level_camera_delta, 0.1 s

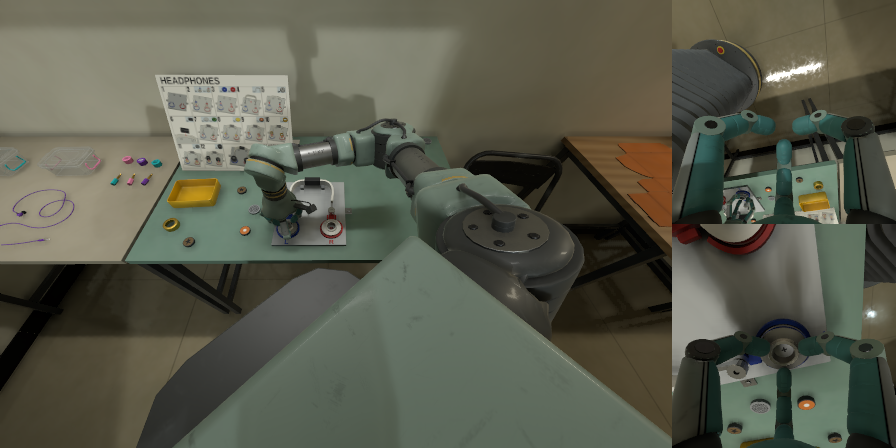R -146 559 374, 0 100 0, -72 0 -70, 35, tips 0 -25 133, 23 13 133, -22 13 133. L -468 385 -97, 0 100 0, -96 0 -28, 22, tips 0 19 133, 17 -10 132, -17 -9 133. Base. Head -41 55. Camera 584, 0 82 57, 100 0 0

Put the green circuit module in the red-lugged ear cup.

R500500500500500500497t500501500i498499500m501500500 L500500500500500500501t500499500i500500500m500500500 B500500500 E501500
